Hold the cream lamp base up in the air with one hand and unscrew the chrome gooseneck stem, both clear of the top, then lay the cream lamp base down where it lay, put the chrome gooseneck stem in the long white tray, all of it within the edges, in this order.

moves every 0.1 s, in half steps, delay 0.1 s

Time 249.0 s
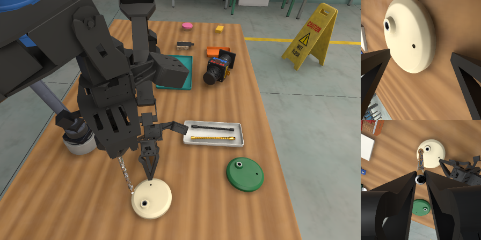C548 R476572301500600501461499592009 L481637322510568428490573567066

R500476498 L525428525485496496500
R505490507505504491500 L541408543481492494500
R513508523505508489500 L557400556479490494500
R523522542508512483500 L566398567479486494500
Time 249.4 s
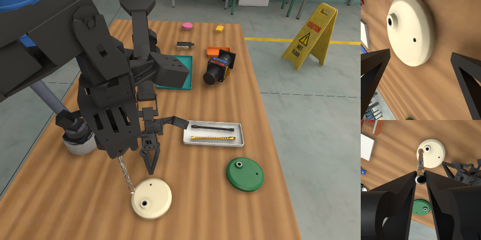C548 R476572301500600501462499592009 L483633326511567426489575566066

R531536561510514479500 L571400574479484494500
R542548580513518470500 L582402581477480493500
R552556597516522464500 L593406588477476493500
R559562608519526457500 L600412593477474493500
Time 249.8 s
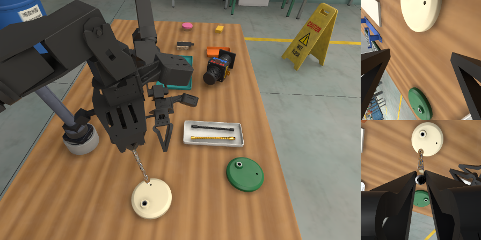C548 R481577309510599505470498595009 L493622338518561423487579559066

R564564617521528453500 L600418599477472493500
R569558623524528451500 L601424601477470491500
R571550625524528451500 L599432603479468490500
R571546623524528451500 L597440601479468490500
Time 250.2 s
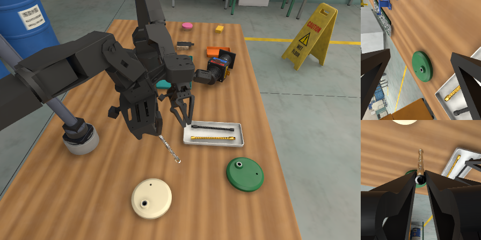C548 R491588326534594511485493599009 L508613353531553421481585550066

R566544615523526453500 L590446598481470490500
R561534610521522455500 L581454593483472490500
R556528600519518459500 L570460582485474490500
R551520591516514464500 L547466557
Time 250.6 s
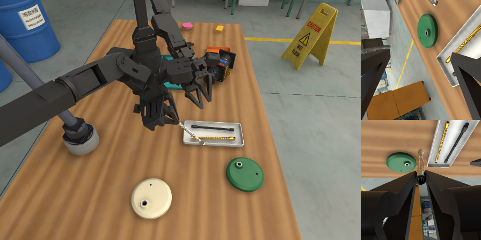C548 R500599343556582513500485599009 L522607369546546424477589540066

R546514581512510468500 L526472531491490493500
R540508570509508475500
R533502561508506479500
R528496551506504481500
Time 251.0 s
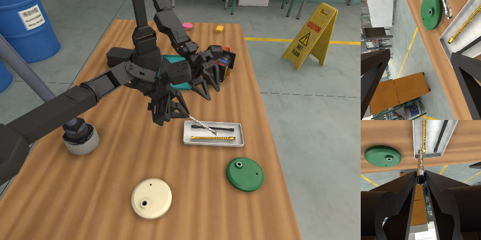C548 R507607355568572512505480598009 L527606376553543427476590536066

R523490542
R516482530505500487500
hold
hold
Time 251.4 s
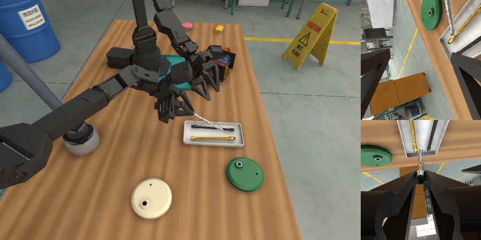C548 R511611361573568510505480598009 L527606376553543427477590536066

hold
R511492511511504487500
R522518512514510478500
R532540512517514472500
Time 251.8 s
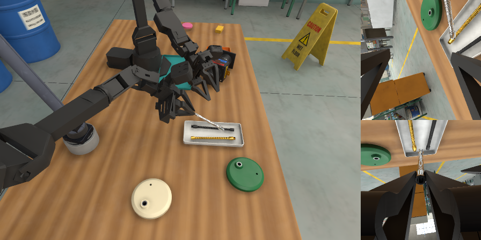C548 R511612362574566510506479598009 L527606376553543427477590536066

R535550510515514470500
R539536509513510472500
R539522507510506479500
R525514507505500493500
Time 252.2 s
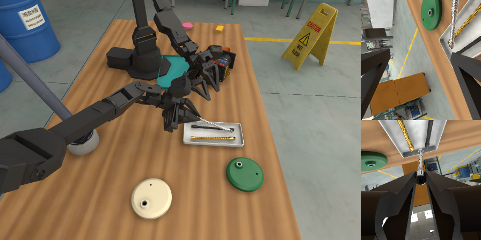C548 R517621363583555508511469594009 L527606376553543427477590536066

R513510509505496505500
R502508514506494517500
R494516517507492525500
R492520519507492527500
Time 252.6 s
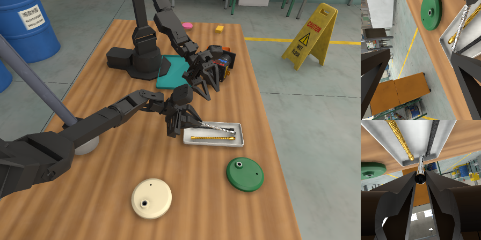C548 R518627364582557509510470595010 L527606376553543427477590536066

R496518519509492527500
R500516516509494525500
R502512514509496523500
R503506512508496519500
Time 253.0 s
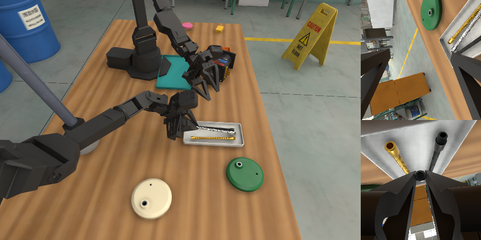C548 R515635366571569513510471595010 L527606376553543427477590536066

R505500511508498515500
R507492509507498511500
R509486509
hold
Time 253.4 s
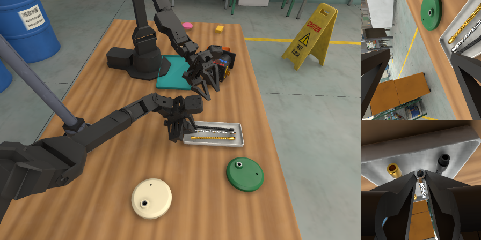C548 R515640367562577516512471595009 L527606376553543427477590536066

hold
hold
R511474505504500498500
hold
hold
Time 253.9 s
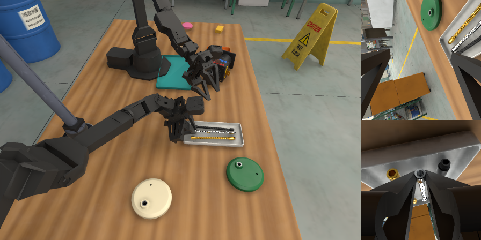C548 R514640367561578516512471595009 L527606376553543427477590536066

R511474505506500497510
hold
hold
hold
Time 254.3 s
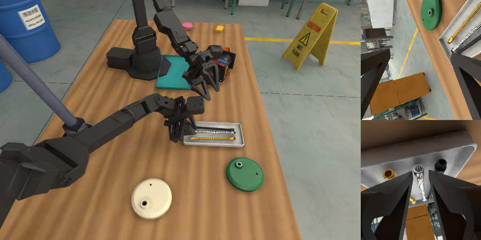C548 R515640367561578517512471595019 L527606376553543427477590536066

R510468503
R510432501507502495500
R508394497509502493516
R500368484509502493500
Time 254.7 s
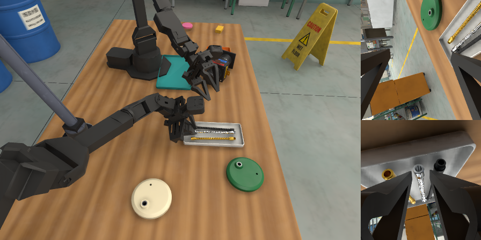C548 R514640367560578516512471595019 L527606376553543427477590536066

R489354471507500493500
R477362462507500495500
R469378461
R467390462
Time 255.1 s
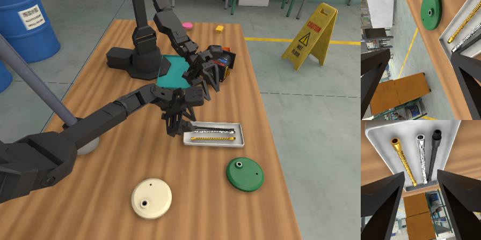C548 R513628364561578516512470595035 L527606376553543427477590536066

R468400468
R475418479
R485434490
hold
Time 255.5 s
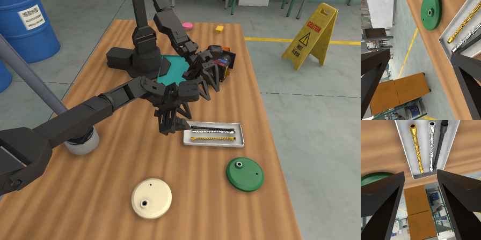C548 R508619358561578516513470595035 L527606376553543427477590536066

hold
hold
hold
hold
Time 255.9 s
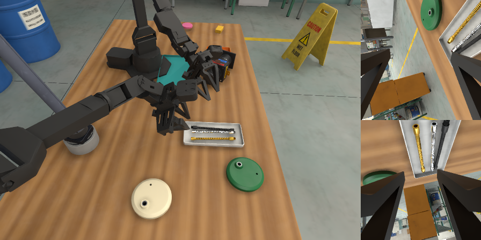C548 R508618357560578516513471595035 L527606376553543427477590536066

hold
hold
hold
hold
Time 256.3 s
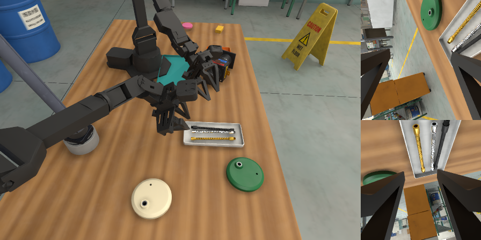C548 R508618357560578516513471595035 L527606376553543427477590536066

hold
hold
hold
hold
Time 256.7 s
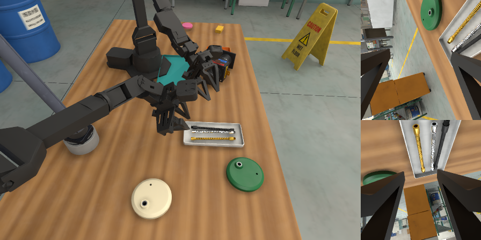C548 R508618357560578516513471595035 L527606376553543427477590536066

done
